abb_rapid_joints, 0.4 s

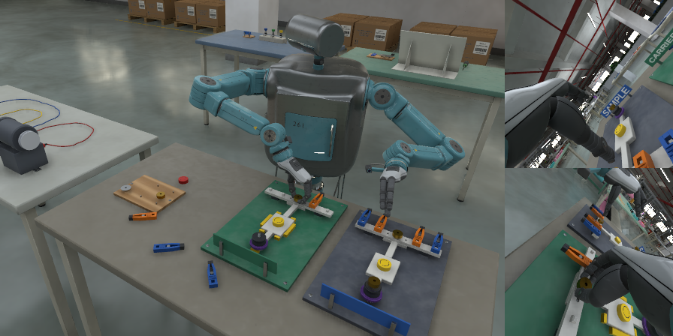R joints 109 23 -109 106 78 -38 25, 474 28 48, 0 0 -100, 42 91 0, 17, tips 19 31 124, 25 63 126, 5 63 125. L joints 27 57 -22 130 1 -51 48, 571 290 131, 70 8 -71, -71 19 -68, 96, tips 15 12 123, 21 -106 124, 4 -106 125. Torso joints 241. Base. Camera 1479 175 748, -82 -25 -51, -30 95 2
T_ROB_R: MoveAbsJ [109.5,22.6,-109.1,105.5,78.4,-37.9,25.3], vmax, fine, tool0;
T_ROB_R: g_MoveTo 17.1;
T_ROB_R: Set_thumb [18.7,30.8,124.1];
T_ROB_R: Set_index [24.6,63.4,125.8];
T_ROB_R: Set_middle [5.5,62.5,125.0];
T_ROB_L: MoveAbsJ [26.6,57.4,-22.2,130.2,0.7,-51.0,48.3], vmax, fine, tool0;
T_ROB_L: g_MoveTo 96.0;
T_ROB_L: Set_thumb [15.2,12.0,123.1];
T_ROB_L: Set_index [21.2,-105.7,124.2];
T_ROB_L: Set_middle [4.1,-106.2,125.3];
Set_torso [240.7];
Set_base [0.0,0.0,0.0];

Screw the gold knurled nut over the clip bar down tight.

T_ROB_R: MoveAbsJ [101.2,18.3,-99.5,112.9,50.5,-69.5,75.4], vmax, fine, tool0;
T_ROB_R: g_MoveTo 2.0;
T_ROB_R: Set_thumb [20.1,55.3,115.2];
T_ROB_R: Set_index [20.7,47.2,119.7];
T_ROB_R: Set_middle [5.7,51.1,119.5];
T_ROB_L: MoveAbsJ [26.4,57.4,-22.2,130.1,0.6,-50.8,48.3], vmax, fine, tool0;
T_ROB_L: Set_index [21.2,-105.6,124.3];
T_ROB_L: Set_middle [4.1,-106.1,125.3];
Set_torso [241.5];
